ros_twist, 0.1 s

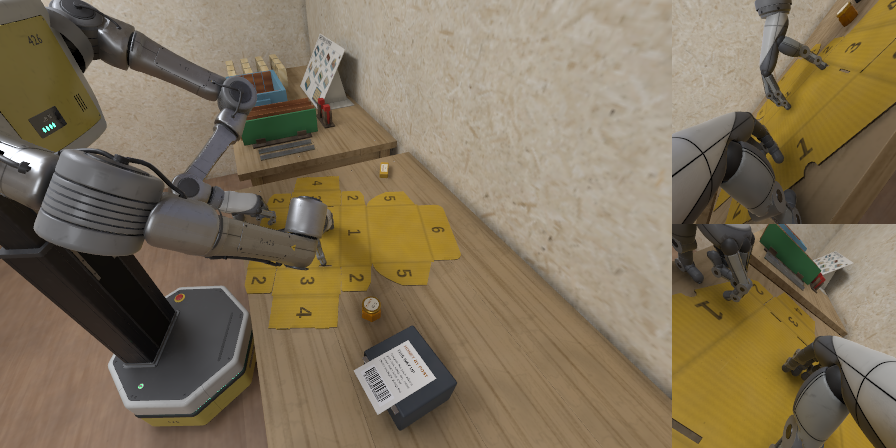R 645 -56 14, 11 5 -99, 1 100 5, 104, tips 9 -11 132, 25 108 136, 6 113 135, -11 113 131. L 466 35 9, 23 25 -94, -97 -4 -24, 22, tips 15 -23 122, 17 -77 124, 6 -47 80, -11 -43 72. Base. Camera 718 -643 614, -4 74 -67, 100 0 -6

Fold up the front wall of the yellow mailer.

right_twist: {linear: {x: 0.000, y: 0.000, z: 0.000}, angular: {x: 0.00, y: 0.00, z: 0.00}}
right_gripper: {position: 0.090}
right_thumb: {thumb_x: 0.000, thumb_y: 0.000, thumb_z: 0.000}
right_index: {index_x: 0.000, index_y: 0.000, index_z: 0.000}
right_middle: {middle_x: 0.000, middle_y: 0.000, middle_z: 0.000}
right_ring: {ring_x: 0.000, ring_y: 0.000, ring_z: 0.000}
left_twist: {linear: {x: 0.022, y: 0.000, z: -0.002}, angular: {x: 0.00, y: 0.00, z: 0.00}}
left_gripper: {position: 0.022}
left_thumb: {thumb_x: 0.000, thumb_y: 0.000, thumb_z: 0.000}
left_index: {index_x: 0.000, index_y: 0.000, index_z: 0.000}
left_middle: {middle_x: 0.000, middle_y: 0.000, middle_z: 0.000}
left_ring: {ring_x: 0.000, ring_y: 0.000, ring_z: 0.000}
cmd_vel: {linear: {x: 0.000, y: 0.000}, angular: {z: 0.00}}
